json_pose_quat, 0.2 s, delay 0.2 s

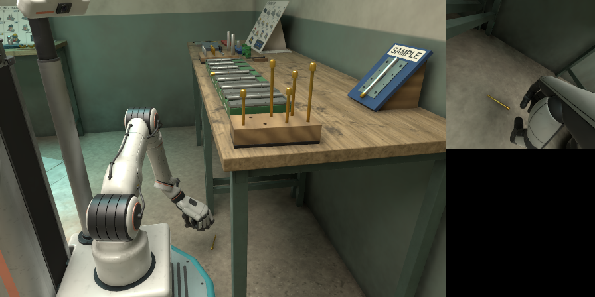R 297 491 123, -1 -1 -100, 95 -33 0, 12, tips 25 43 155, 25 91 157, 9 62 105, -14 57 94, -30 56 85. Base. Camera 244 -710 1118, 13 89 -43, 99 -16 -2
{"arm": {"position": [0.297, 0.491, 0.123], "rotation": [0.002, 0.814, 0.580, -0.005], "gripper": 0.012, "thumb": [0.025, 0.043, 0.155], "index": [0.025, 0.091, 0.157], "middle": [0.009, 0.062, 0.105], "ring": [-0.014, 0.057, 0.094], "little": [-0.030, 0.056, 0.085]}, "base": [0.000, 0.000, 0.000]}

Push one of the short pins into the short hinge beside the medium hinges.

{"arm": {"position": [0.346, 0.457, 0.056], "rotation": [0.003, 0.815, 0.580, 0.000], "index": [0.025, 0.090, 0.157], "middle": [0.009, 0.061, 0.105], "ring": [-0.014, 0.058, 0.093], "little": [-0.030, 0.056, 0.084]}}
